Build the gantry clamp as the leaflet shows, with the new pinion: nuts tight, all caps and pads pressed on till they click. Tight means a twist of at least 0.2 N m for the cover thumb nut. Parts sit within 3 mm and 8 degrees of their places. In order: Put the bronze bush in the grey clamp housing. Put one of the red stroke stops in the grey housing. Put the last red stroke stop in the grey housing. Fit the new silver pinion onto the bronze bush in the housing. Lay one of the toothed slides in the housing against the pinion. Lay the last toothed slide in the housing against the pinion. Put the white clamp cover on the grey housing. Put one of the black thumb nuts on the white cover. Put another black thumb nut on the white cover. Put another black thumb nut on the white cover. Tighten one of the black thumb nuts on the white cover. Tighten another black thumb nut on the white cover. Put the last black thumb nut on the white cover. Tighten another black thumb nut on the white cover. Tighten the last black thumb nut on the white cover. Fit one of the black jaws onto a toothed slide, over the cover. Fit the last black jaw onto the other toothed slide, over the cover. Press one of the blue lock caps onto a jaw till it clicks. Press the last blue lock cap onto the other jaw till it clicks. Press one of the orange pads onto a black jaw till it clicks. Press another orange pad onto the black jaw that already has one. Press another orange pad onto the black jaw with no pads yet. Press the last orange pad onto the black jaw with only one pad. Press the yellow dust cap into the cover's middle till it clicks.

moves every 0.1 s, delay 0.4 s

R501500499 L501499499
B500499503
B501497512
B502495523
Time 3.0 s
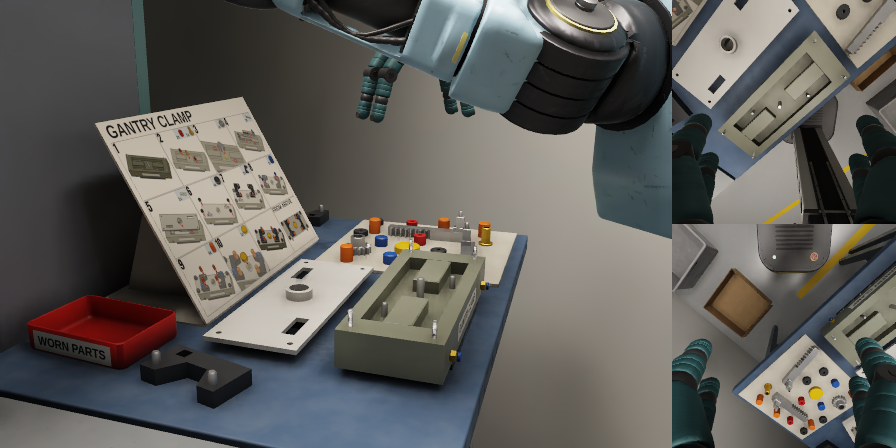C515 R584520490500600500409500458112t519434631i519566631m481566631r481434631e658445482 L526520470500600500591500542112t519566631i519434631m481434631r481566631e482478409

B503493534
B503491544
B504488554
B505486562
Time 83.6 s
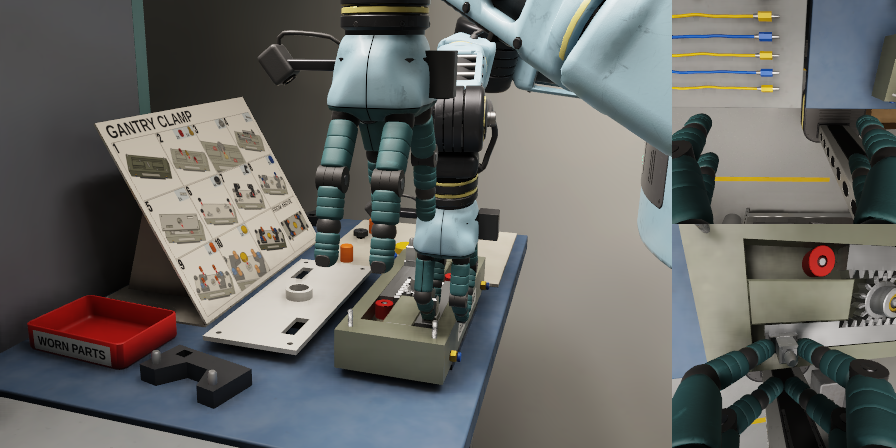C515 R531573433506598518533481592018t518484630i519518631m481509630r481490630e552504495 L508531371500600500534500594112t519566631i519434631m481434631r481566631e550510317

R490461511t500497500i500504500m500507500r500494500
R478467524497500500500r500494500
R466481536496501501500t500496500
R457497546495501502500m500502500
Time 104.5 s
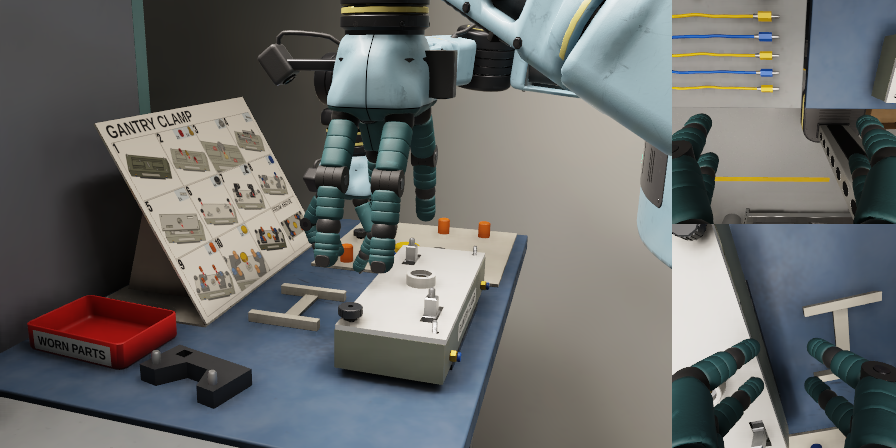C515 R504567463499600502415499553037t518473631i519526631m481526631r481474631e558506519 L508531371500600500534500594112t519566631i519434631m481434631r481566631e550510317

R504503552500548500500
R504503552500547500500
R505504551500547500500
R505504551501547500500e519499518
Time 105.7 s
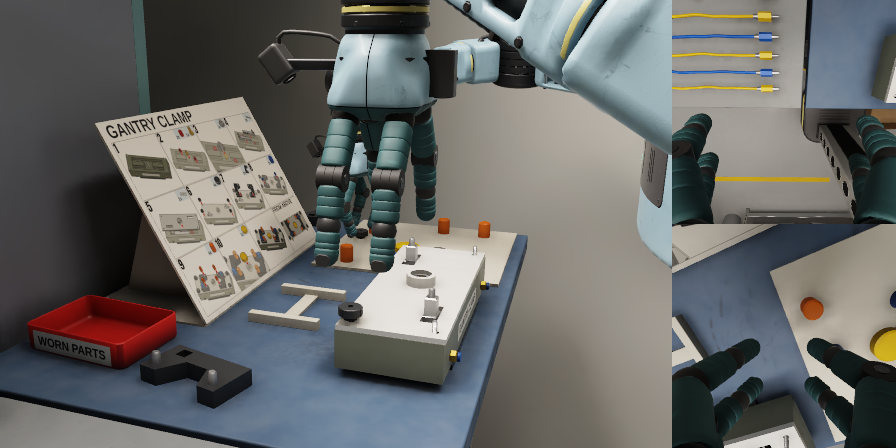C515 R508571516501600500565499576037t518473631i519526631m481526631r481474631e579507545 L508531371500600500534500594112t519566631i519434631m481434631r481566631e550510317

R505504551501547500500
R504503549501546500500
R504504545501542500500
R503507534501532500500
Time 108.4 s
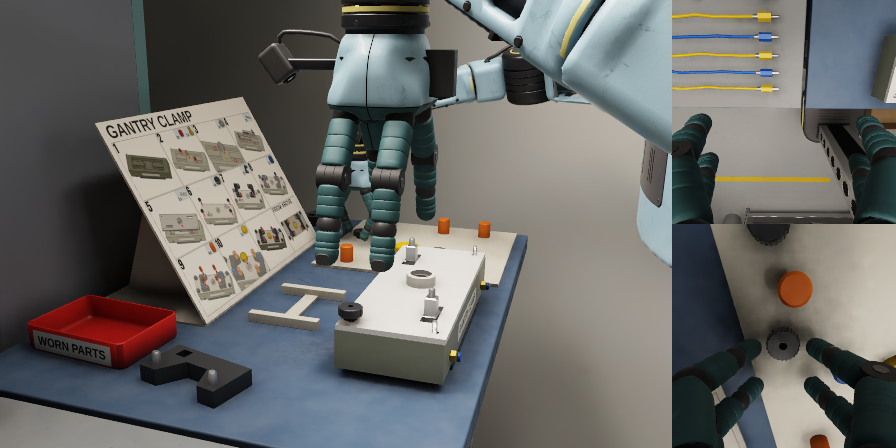C515 R511586559500600499587499450032t518476631i519524631m481524631r481475631e585514549 L508531371500600500534500594112t519566631i519434631m481434631r481566631e550510317

Rt500509497i500488496m500489497r500511497
Rt500512495i500482493m500484494r500515494
R501498500t500512495i500481492r500514494
R501492500t500512495i500480491m500490495r500510495
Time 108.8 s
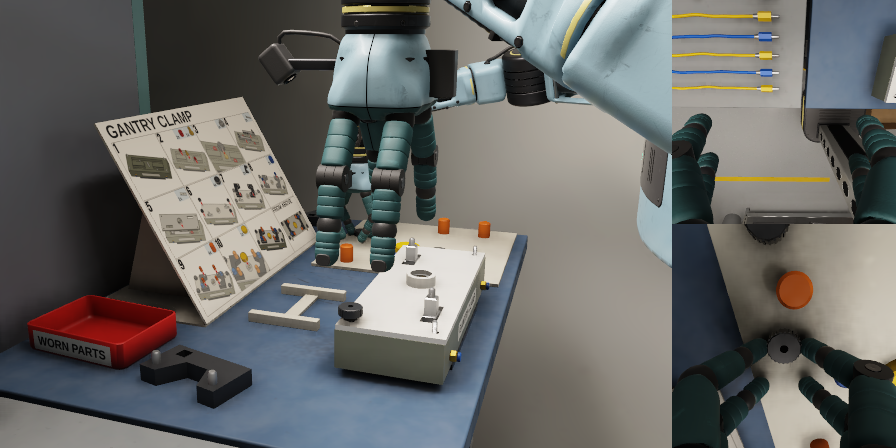C515 R511587559500600500587500450024t518480632i519520631m481520631r481480631e585514549 L508531371500600500534500594112t519566631i519434631m481434631r481566631e550510317

R501482498i500479491r500505498
R502468492500496500500m500496498
R504458483500491500500
R507459467500482500500
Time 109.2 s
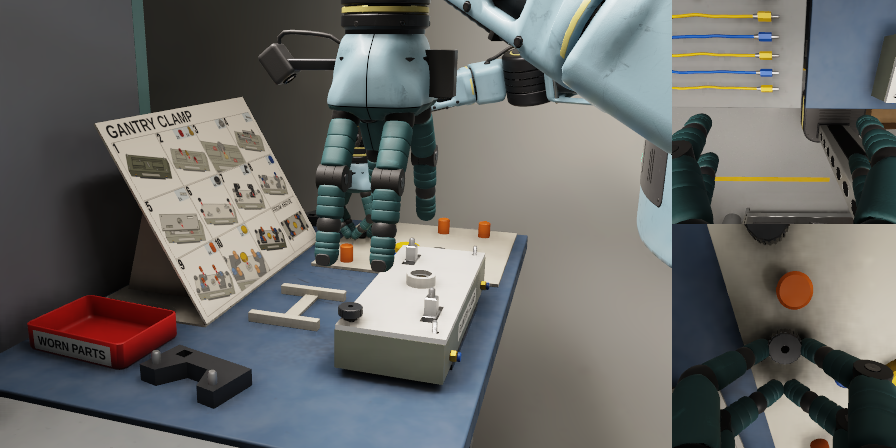C515 R511586559500600500587500450021t518483630i519519631m481506626r481493626e585514549 L508531371500600500534500594112t519566631i519434631m481434631r481566631e550510317

R509466450500474499500
R511476437500468499500
R512483430500464499500
R512488427499462499500e494490495
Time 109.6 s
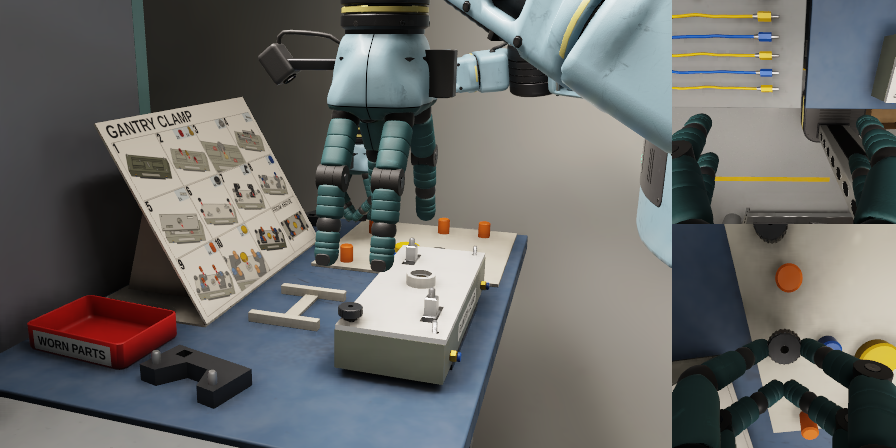C515 R511576555500600500590500456020t518482630i519519631m481506626r481493626e587511550 L508531371500600500534500594112t519566631i519434631m481434631r481566631e550510317

R513490426499461499500
R513490426499461500500
R514490426499461500500
R513490426499461500500
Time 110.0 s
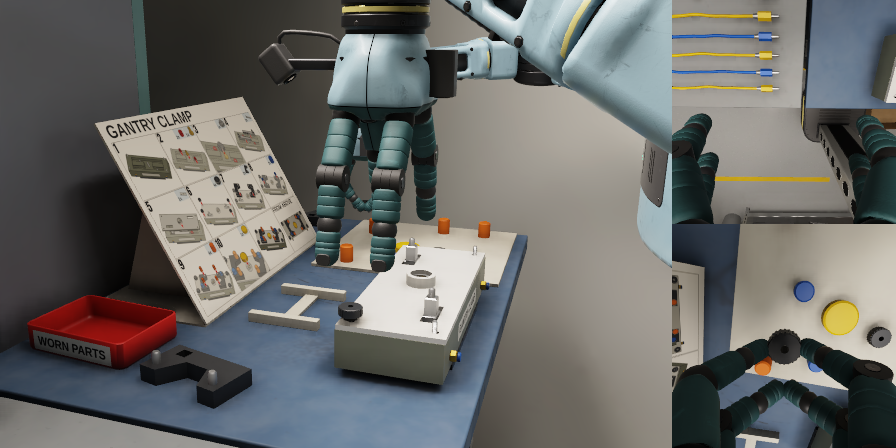C515 R514567534500600501600500492020t518482630i519519631m481506626r481493626e589507551 L508531371500600500534500594112t519566631i519434631m481434631r481566631e550510317

R513490425499461499500
R513490425499461499500
R513491425499461499500e468492471
R514491426499461500500e468492467
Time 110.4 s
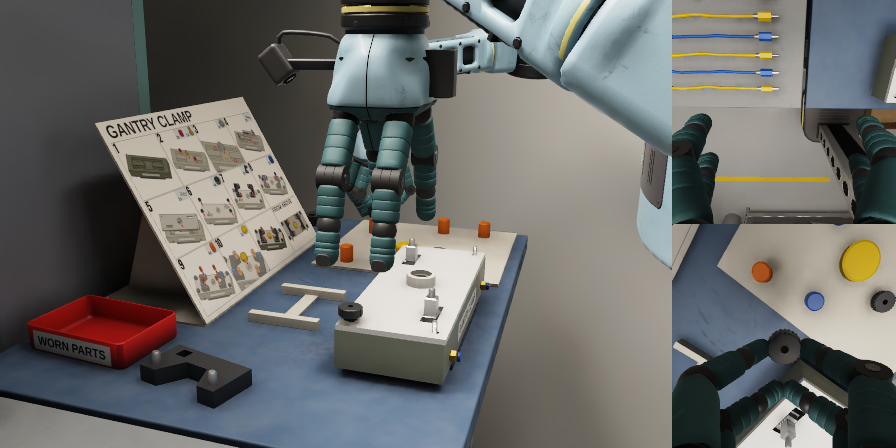C515 R518564509500600501593500537020t518482630i519519631m481506626r481493626e585504548 L508531371500600500534500594112t519566631i519434631m481434631r481566631e550511317

R514490426499461500500e468492463
R514490426499461500500
R513490426499461500500
R513490426499461500500
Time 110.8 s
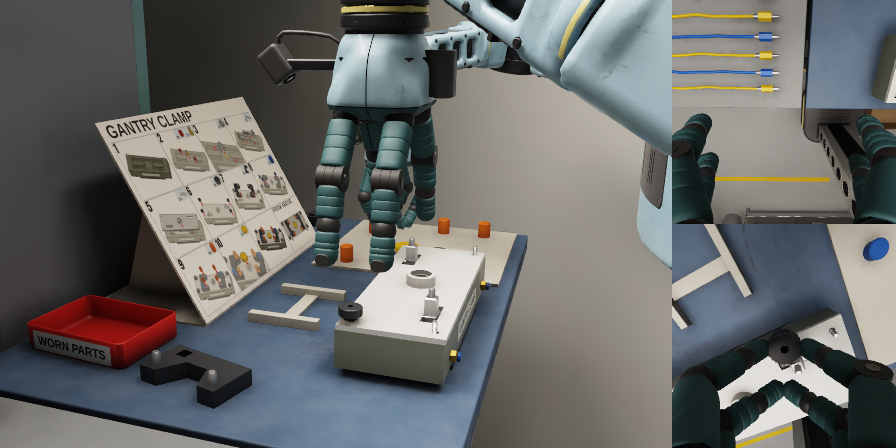C515 R522561483500600501566499575020t518482630i519519631m481506626r481493626e575501540 L508531371500600500534500594112t519566631i519434631m481434631r481566631e550511317

R514491426499461500500
R514493426498461500500
R513498429498463500500
R511512441499469500500
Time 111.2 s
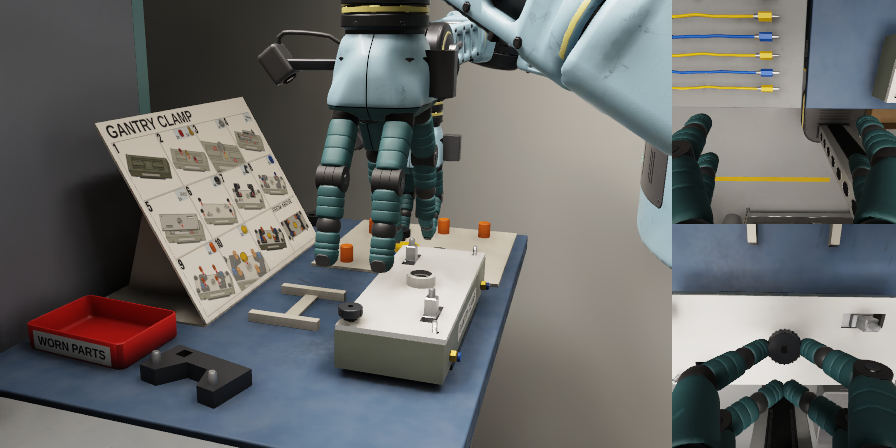C515 R525558461500600501532499595020t518482630i519519631m481506626r481493626e564499526 L508531371500600500534500594112t519566631i519434631m481434631r481566631e550510317

R509526456499477500500
R506531475499486500500
R504528488
R503518497
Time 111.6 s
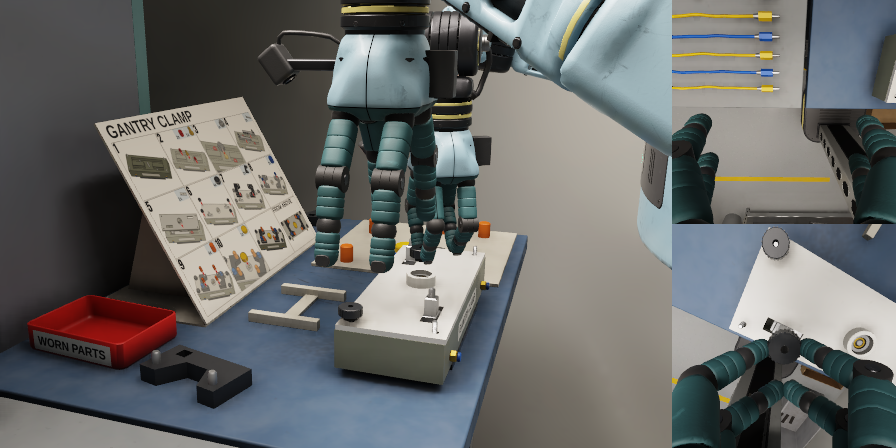C515 R529556433501600501481500598020t518482630i519519631m481506626r481493626e556499507 L508531371500600500534500594112t519566631i519434631m481434631r481566631e550510317

R502508499
R501502500499500501500
hold
hold
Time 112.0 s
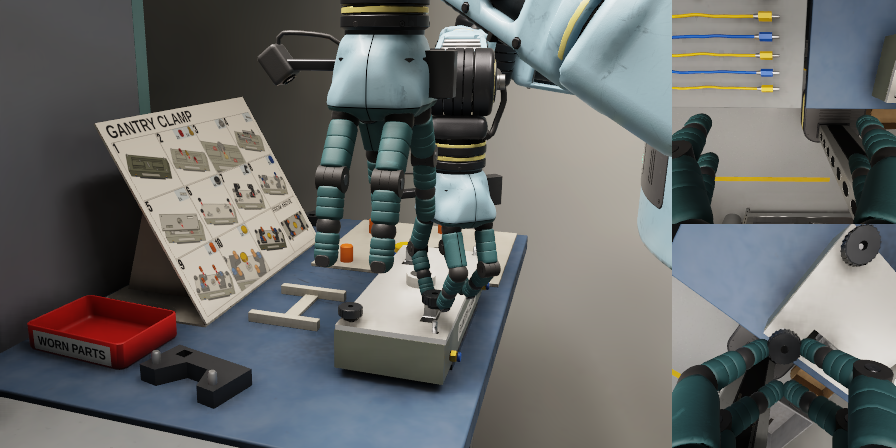C515 R531565424501600501466500594020t518482630i519519631m481506626r481493626e553503497 L508531371500600500534500594112t519566631i519434631m481434631r481566631e550510317

hold
hold
R502499501
hold
R502499502
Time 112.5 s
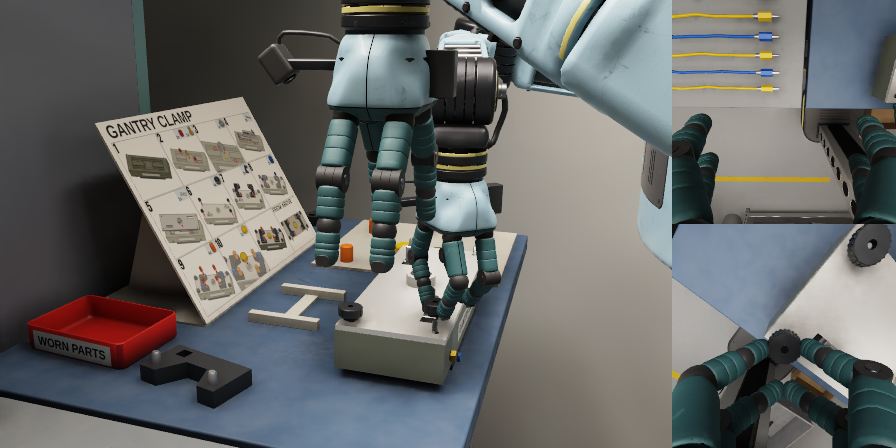C515 R531567424500600500466500594020t518482630i519519631m481506626r481493626e553504497 L508531371500600500534500594112t519566631i519434631m481434631r481566631e550510317

hold
hold
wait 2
R502500500
R502501500
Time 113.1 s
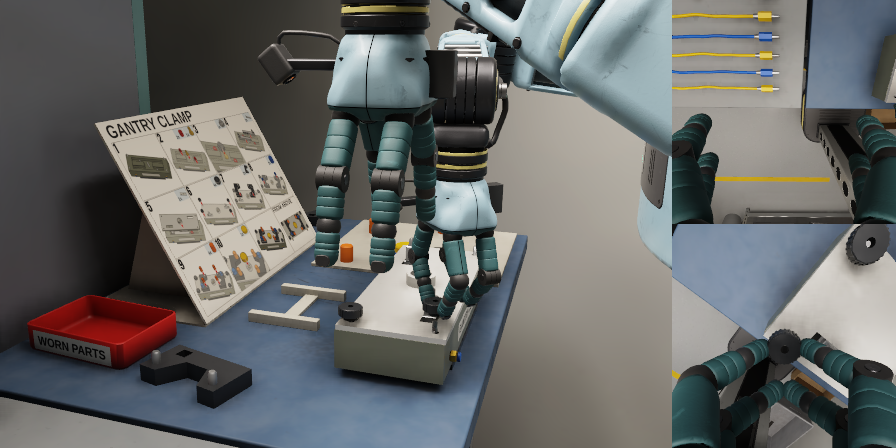C515 R531567424500600500466500594020t518482630i519519631m481506626r481493626e553504498 L508531371500600500534500594112t519566631i519434631m481434631r481566631e550510317

R502503500
R502505500
R501506500
R501506501
R501506501
R501506501
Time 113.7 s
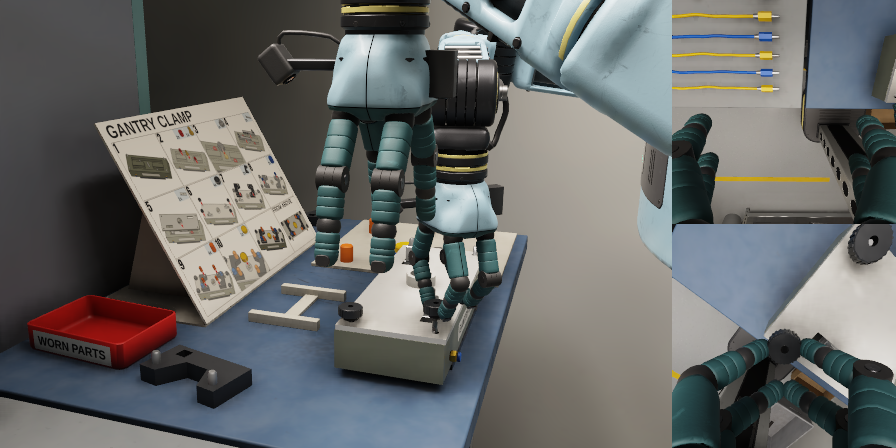C515 R531567424500600500466500594020t518482630i519519631m481506626r481493626e553505498 L508531371500600500534500594112t519566631i519434631m481434631r481566631e550510317

R501506501
R502505501
hold
R502501501
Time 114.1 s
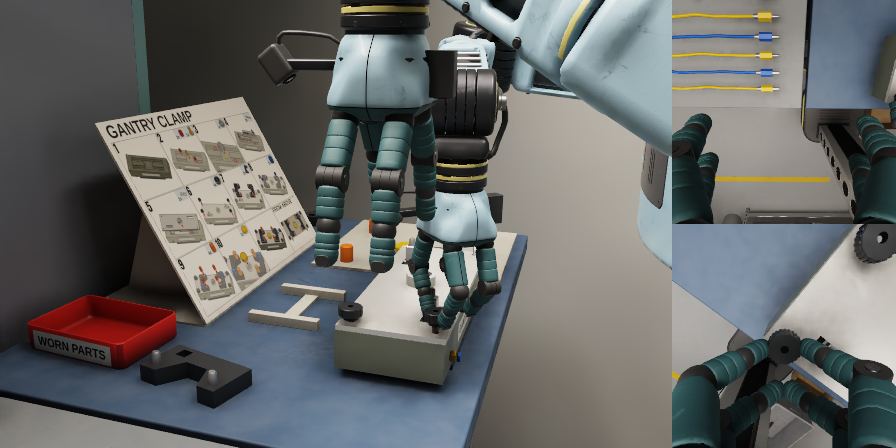C515 R531570424500600500466501594020t518482630i519519631m481506626r481493626e552506497 L508531371500600500534500594112t519566631i519434631m481434631r481566631e550510317

hold
hold
Rt500506498i500489496m500498499r500502499 Lt500488500i500512500m500512500r500488500
Rt500501500i500501500m500501500r500501500
R502499500t500498500i500502500m500502500r500498500 Lt500489500i500511500m500511500r500489500
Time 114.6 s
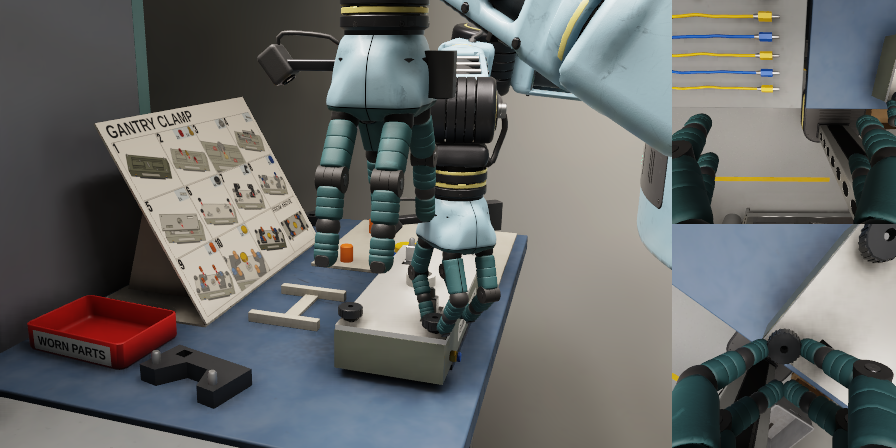C515 R531571424500600500466500594020t519482630i519519630m481506626r481493626e552506497 L507531371500600500534500594112t519566631i519434631m481434631r481566631e550510317

R502498500t500496500i500504500m500504500r500496500 L502500502t500489499i500510499m500510499r500490499
R501491501t500493500i500507500m500511502r500489502 L501503507500498500500t500489500i500511500m500511500r500489500
R501481503i500507500m500514503r500486503 L500507515500496500500t500489500i500511500m500511500r500489500
R503468511i500504500m500513504r500487504 L499514530500493500500t500488500i500512500m500512500r500488500
R505460523501499500500i500501500m500510503r500490503 L499520545500490500500t500488500i500511500m500511500r500489500
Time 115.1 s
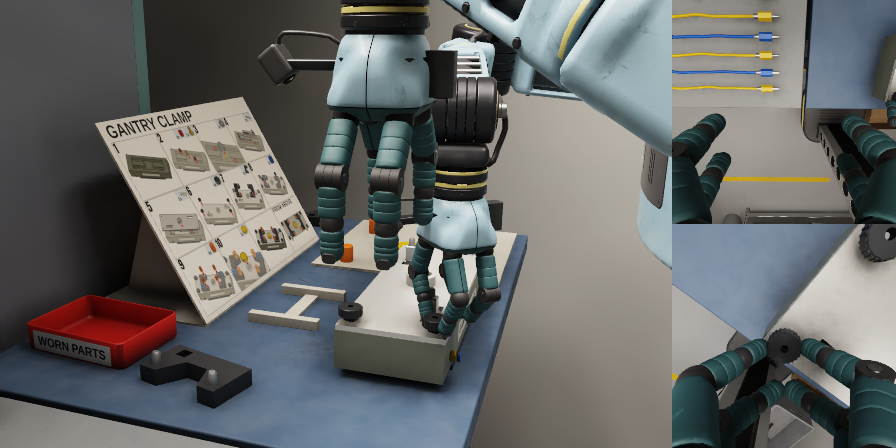C515 R531571424500600500466500594025t519480631i519521631m481508626r481492626e552506497 L508531371500600500534500594091t519553631i519446631m481446631r481554631e550510317

R508468542501498500500 L498526556500487500500t500488500i500511500m500511500r500489500
R510483559501497500500m500504501r500496501 L498529563500486500500t500488500i500512500m500512500r500488500
R512498571500497500500 L498531565501485501500t500488500i500512500m500512500r500488500
R513506576500497500500e529502566 L498531566501485501500t500488500i500512500m500512500r500488500e462485538
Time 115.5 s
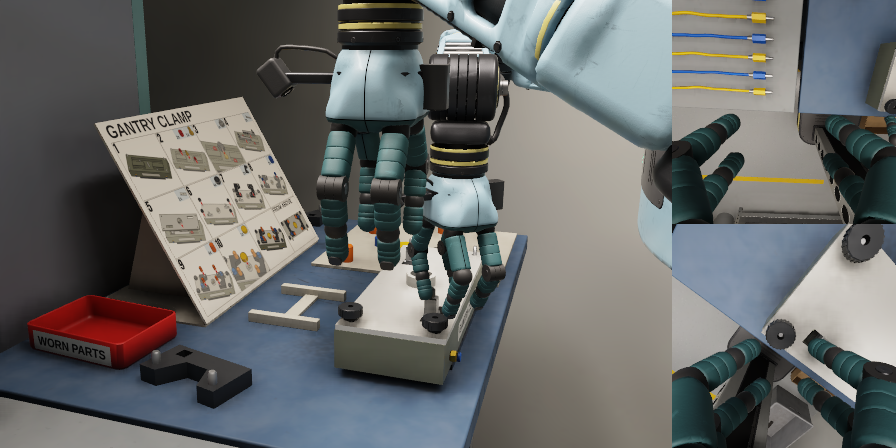C515 R532564426500600499466501594037t519474631i519527631m481521629r481479629e553504499 L507535377501600500529500596064t519539631i519459631m481459631r481541631e547509319

R514510577501497499500 L498532566502485501500t500495500i500513500m500513500r500487500e463486543
R514512577501497499500 L498531565501485501500t500495500i500506500m500506500r500494500
R514512577501496499500 L498530563501485501500i500506500m500506500r500494500
R514512578501496499500 L499528558501486501500t500493498i500507497m500507497r500493497
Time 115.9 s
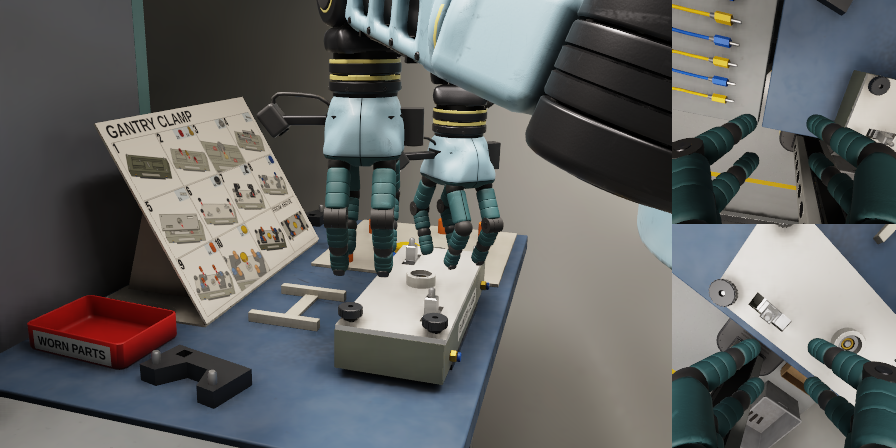C515 R535559446499600499463500593037t519474631i519527631m481525631r481474631e558501516 L506545398501600499512501599036t519524631i519472631m481472631r481528631e535504328

R514512578501496499500 L499522546502489501500t500499499i500502499m500502499r500498499
R514512577501497499500e561510540 L500515532502493501500t500501500
R514512576501497500500 L501508517502496501500r500501501
R514512576502497500500 L501503507i500499501m500499501r500501501
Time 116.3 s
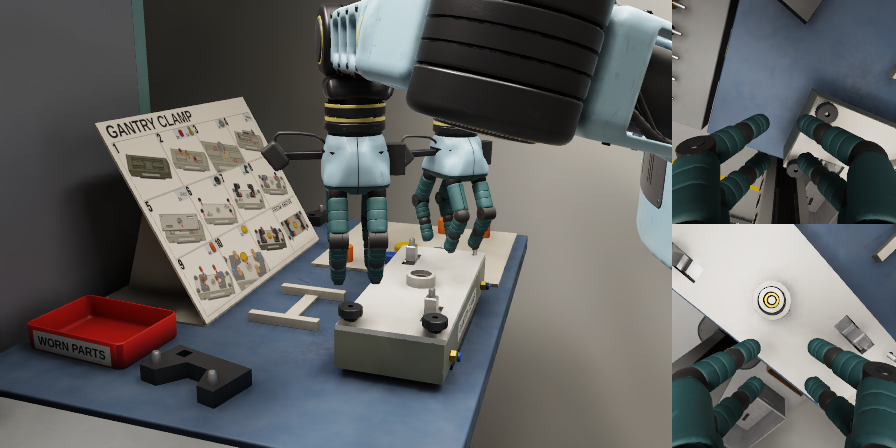C515 R539562472499600499459500591037t519474631i519527631m481526631r481474631e572503538 L505556420501600498495502600020t519517631i519481631m481481631r481519631e522500344

R514512577502497500500
R513512577502496499500
R513513575
R512514569501497499500
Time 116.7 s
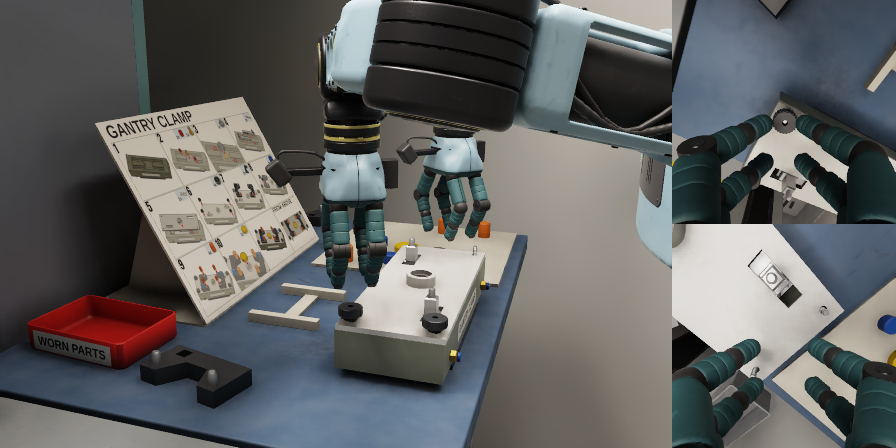C515 R543567498499600499455501589037t519474631i519527631m481526631r481474631e593507553 L504561431501600500486501599018t519517631i519483630m481483630r481517631e517500355

R510516550501498500500
R507518530
R504513513
hold
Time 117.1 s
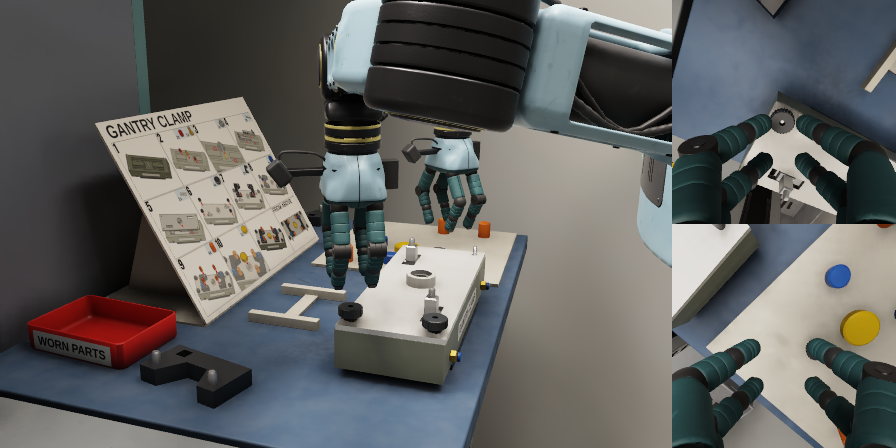C515 R547571524500600499452500588037t519474631i519527631m481526631r481474631e614512558 L504561431500600500486500599018t519517631i519483631m481483631r481517631e517500356

hold
hold
R501500499
hold
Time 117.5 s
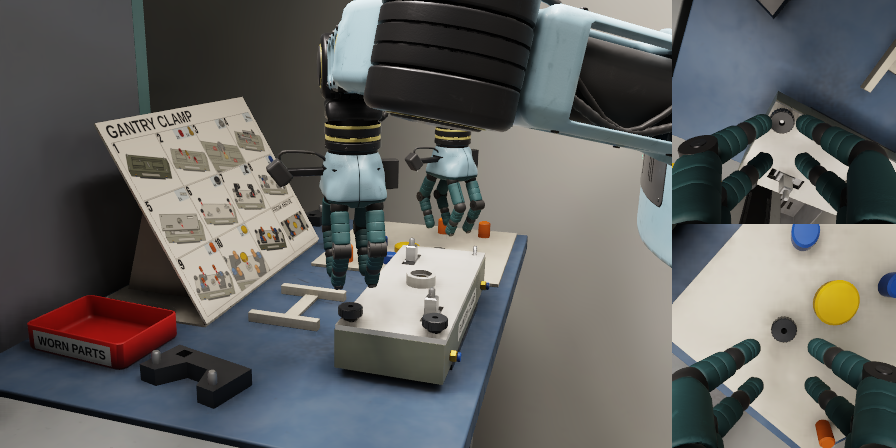C515 R549576535500600500450500587037t519474631i519527631m481526631r481474631e622514559 L504561431500600500486500599018t519517631i519483631m481483631r481517631e517500356

hold
hold
R500499498 L500500498
hold
R500499498
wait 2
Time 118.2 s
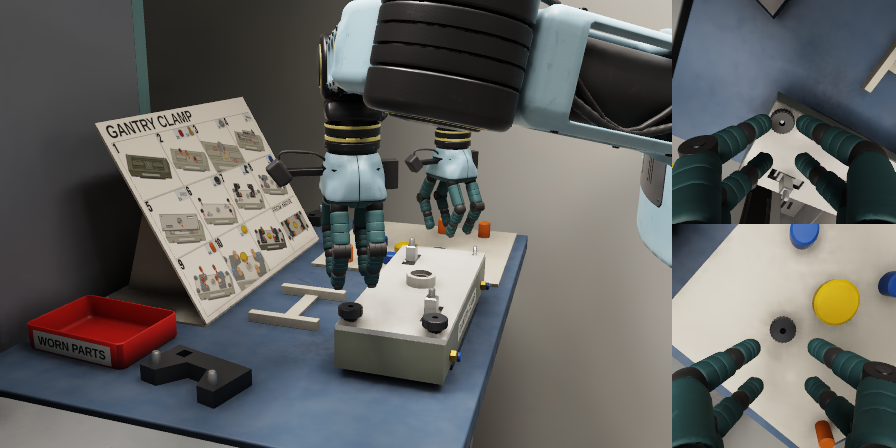C515 R549576535500600500450500587037t519474631i519527631m481526631r481474631e622514559 L504561431500600500486500599018t519517631i519483631m481483631r481517631e517500356

hold
R500505499500501500500
R500510499500502500500
R501518499500503500500
R501522499500503500500
R501522498
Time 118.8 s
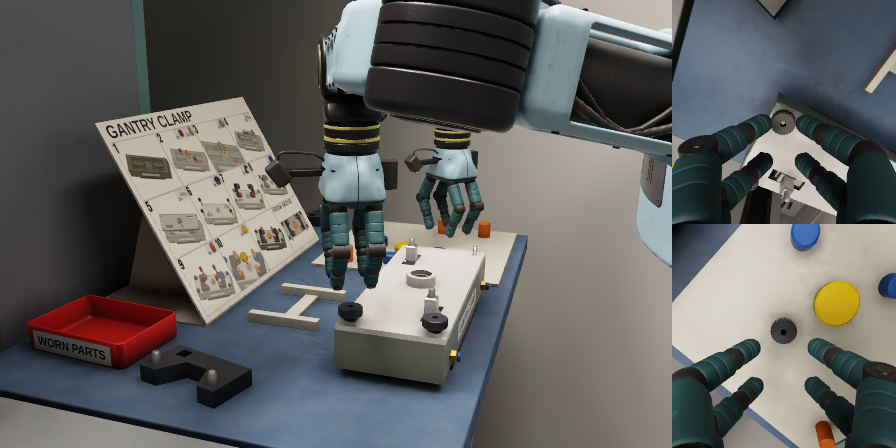C515 R549576535500600500450500587037t519474631i519527631m481526631r481474631e622514559 L504561431500600500486500599018t519517631i519483631m481483631r481517631e517500355

R501518499t500504500i500496500m500496500r500504500
R501511499
Rt500504500i500496500m500496500r500504500
Rt500504500i500496500m500496500r500504500
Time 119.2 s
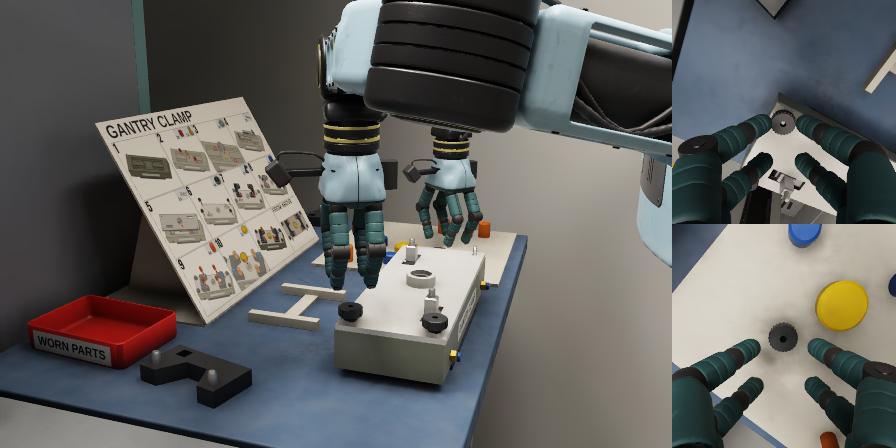C515 R549582535500600500453500588037t519474631i519527631m481526631r481474631e621515559 L504561431500600500486500599018t519517631i519483631m481483631r481517631e517500355

Rt500504500i500496500m500496500r500504500
Rt500501500i500499500m500499500r500501500
Rt500503500i500494499m500495499r500505499
Rt500508498i500486496m500487496r500513496
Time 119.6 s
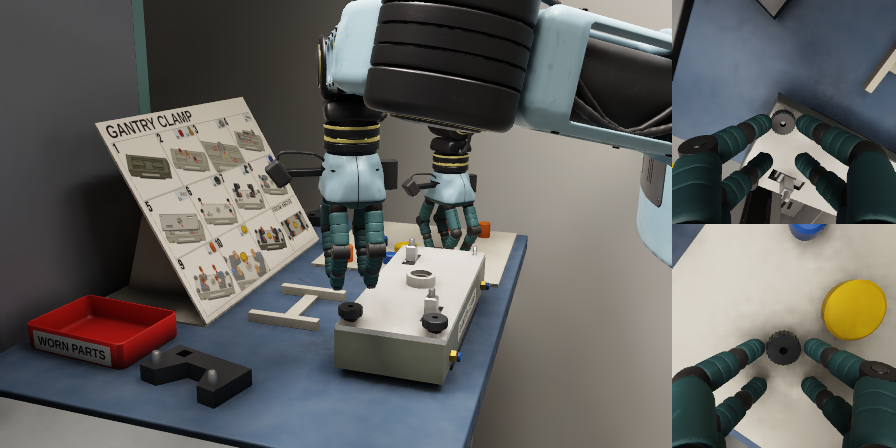C515 R549587535500600500454500589030t519477631i519523631m481522631r481477631e620516559 L504561431500600500486500599018t519517631i519483631m481483631r481517631e517500355

R501498499t500509497i500486495m500487495r500513495 L501500499500498500500
R501492499i500487495m500490496r500510496 L501503498500489500500
R501485497500498500500t500511497i500484495m500493498r500507498 L500506498500476500500
R501476488500489500500t500511497m500495499r500505499e497492500 L500508498500459501500e499502502
R502470476500479500500i500484494 L500509499500445501500e500497502
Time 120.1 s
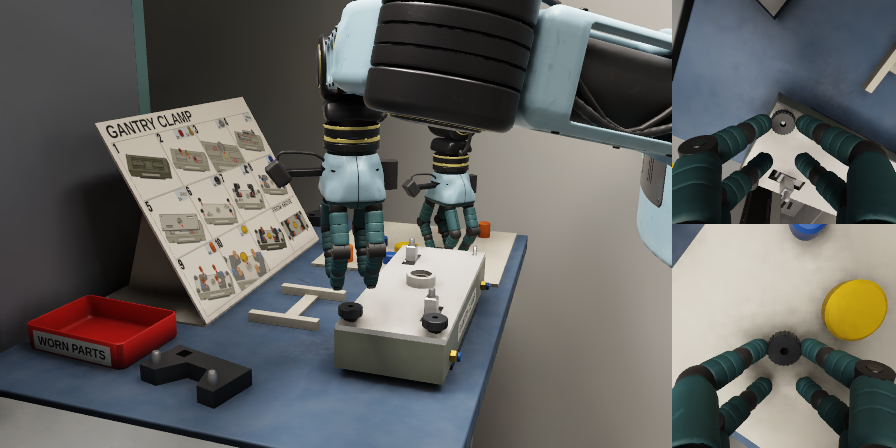C515 R549587535500600500454500589023t519481631i519520631m481516630r481484630e620516559 L504561431500600500486500599018t519517631i519483631m481483631r481517631e517500355

R502470464500469500500t500511496i500482493m500495498r500505498 L501509499500436500500
R503475456500462500500t500512496i500479492m500493497r500507497 L501509499500433500500
R503478452500458500500t500513495i500478491m500492496r500508496 L501509499500432500500
R504480451500457499500 L501510499500432500500
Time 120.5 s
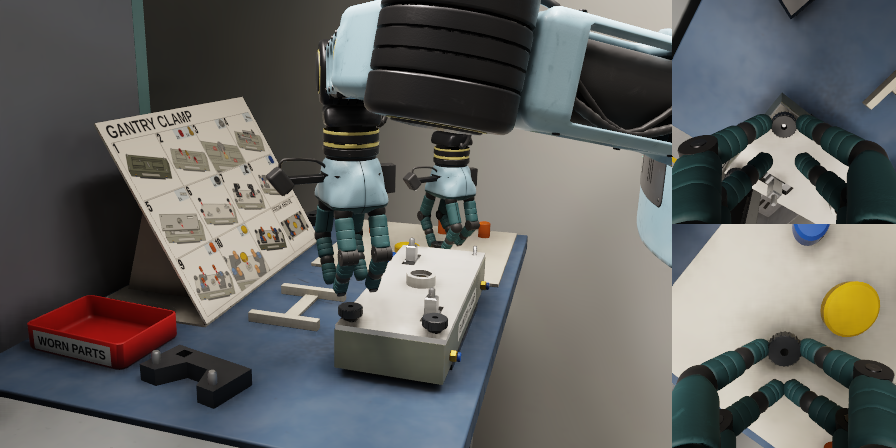C515 R549582533500600500450500587021t519482631i519519631m481507627r481493627e621515559 L504563431500600500462500593018t519517631i519483631m481483631r481517631e517501355

R504481450500457499500e469489495 L501510499500432500500e499498503
R504481450500457499500e467487494 L501509499500432500500e499498503
R503482453499459500500 L501508499500432500500e500496502
R503485458499462500500 L501508499500432500500
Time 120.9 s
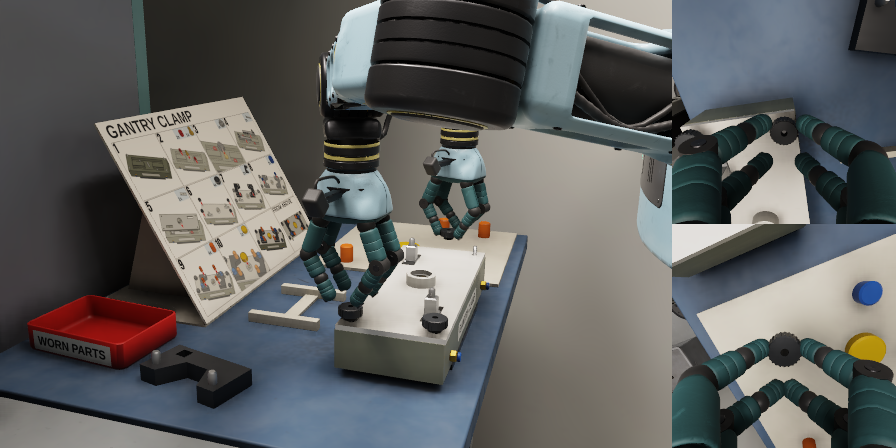C515 R550574522499600500424499565021t519482631i519519631m481506627r481494627e616512559 L504566431500600500413500548018t519517631i519483631m481483631r481517631e517500356

R503495469499472500500 L501506500500432500500
R502504481499483499500 L501503500500434501500
R502507491t500511496i500482493m500496498r500504498 L501500500500443501500
Rt500507498i500488496m500502501r500498501 L501499500500456500500t500495500i500505500m500505500r500495500
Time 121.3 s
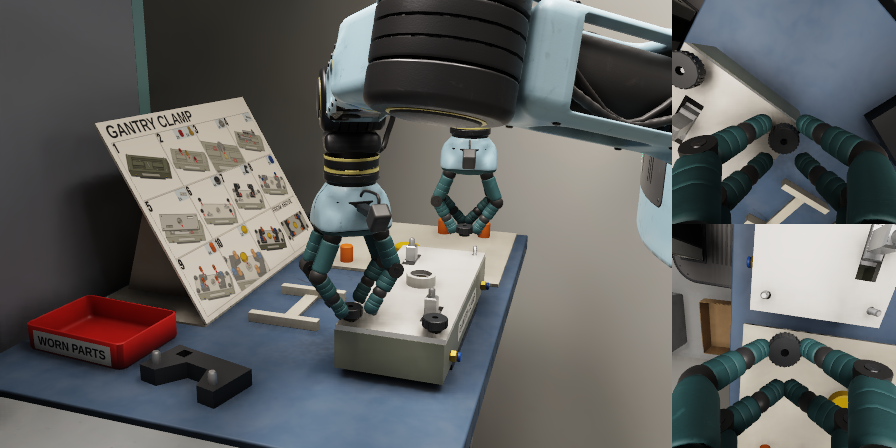C515 R550567504500600501401500513021t519482630i519519631m481506627r481494627e605509557 L504570430500600500408500460018t519517631i519483631m481483631r481517631e516499357

Rt500505499i500490497m500504502r500496502 L501499499501474500500
R501500499m500503501r500497501 L501499499501489500500i500505500m500505500r500495500
R501500499500500501500t500506498 L501499499500497500500t500495500i500505500m500505500r500495500
L501500499500498500500t500495500i500505500m500505500r500495500
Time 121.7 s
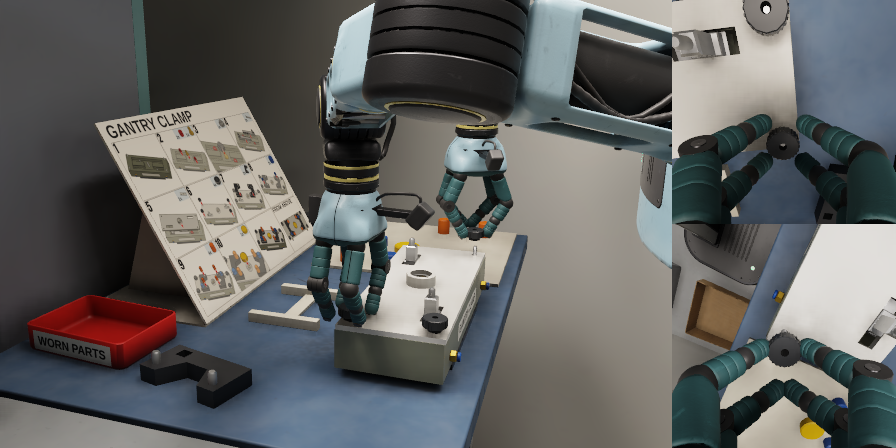C515 R551566496500600500401500488021t519482630i519519631m481506627r481494627e598508555 L504571430500600499455499410018t519517631i519483631m481483631r481517631e516499357

Lt500495500i500505500m500505500r500495500
Lt500495500i500505500m500505500r500495500
Lt500496500i500500499m500505500r500495500
Lt500496498i500508497m500508497r500493497
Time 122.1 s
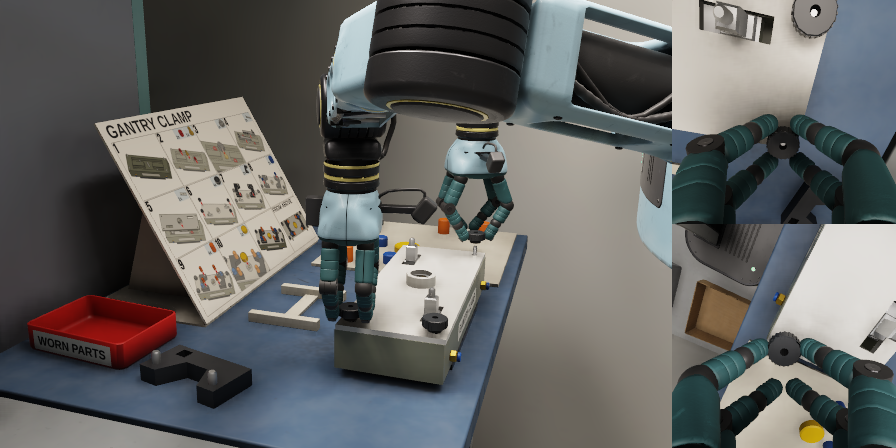C515 R551567495500600500401500487022t519481631i519519631m481509628r481491628e598508555 L504571430500600500485500401008t519512631i519488631m481488631r481512631e517499357

Lt500492495i500515492m500515492r500486492
L501500500t500490495i500518492m500517491r500484491
Lr500485493
R500500499
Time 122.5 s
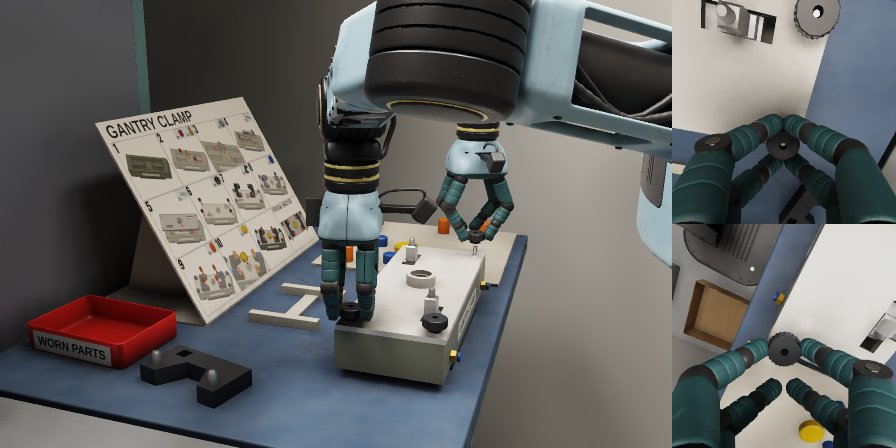C515 R551567495500600500401500487022t519481631i519519631m481509628r481490628e598508555 L504571430500600500486500401000t519506631i519491632m481492632r481508632e517499357

R500502499500500499500 Lr500485493
R500504499 Li500516492m500516492
R501505500 Li500517492r500484492
R501505500 Lt500490496
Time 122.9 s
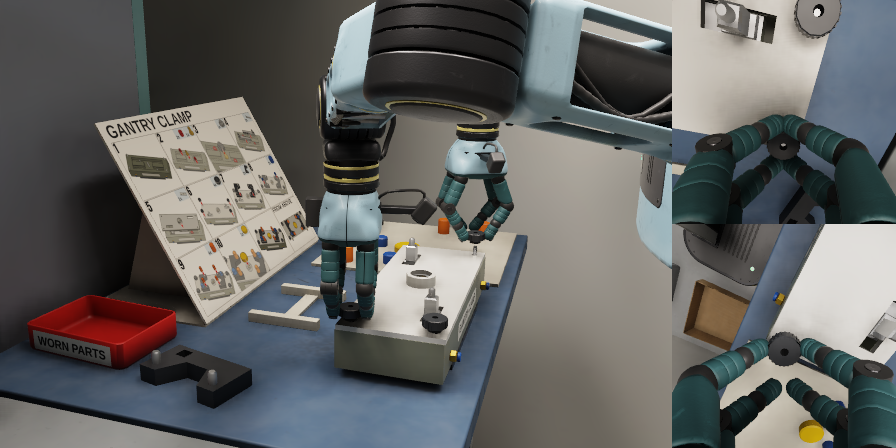C515 R551567495500600500401500487022t519481631i519519631m481509628r481490628e598508555 L504571431500600500486500401000t519505630i519493631m481494631r481506630e517499357

R501505500 Lt500490495i500517491m500517491
R501505499 Li500518491r500483491
R501505499 Lt500489495m500518491
R501505500
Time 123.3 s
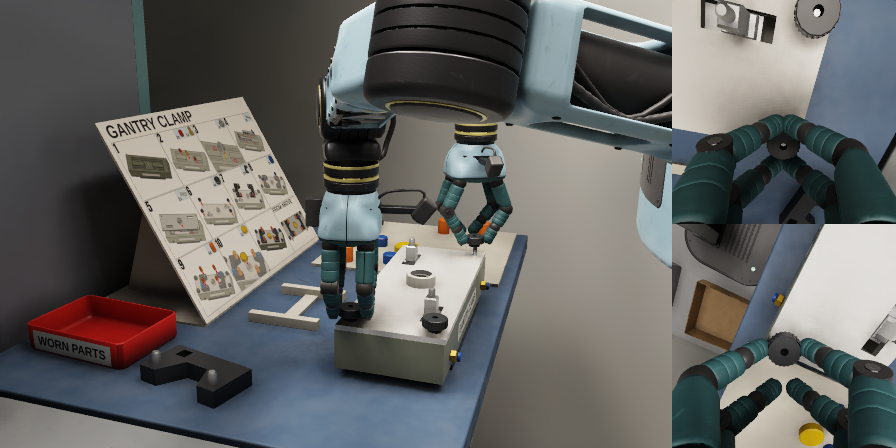C515 R551569495501600500401501487022t519481631i519519631m481509628r481490628e598509555 L504571431500600500486500401000t519505630i519494631m481494631r481505631e516499357

R501505500
Li500519490m500518490
Rt500508498i500489497m500499500r500501500
Rt500509498i500487496m500496499r500504499 Lt499491495i500517491m500516491r500485492
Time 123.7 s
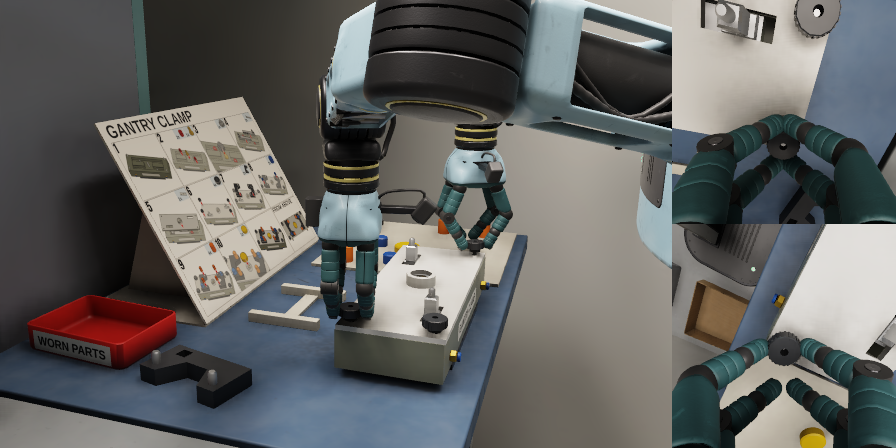C515 R551571495501600500401501487022t519481631i519519631m481509628r481490628e598509555 L504571431500600500486500401000t519505630i519494631m481494631r481505631e516499357

Rt500510497i500485495m500494498r500506498 Lt499492496i500515493m500515493r500486493
Rt500512496i500483493m500493497r500507497
R501500500t500514495i500480492m500492496r500508496
Lm500515492
hold
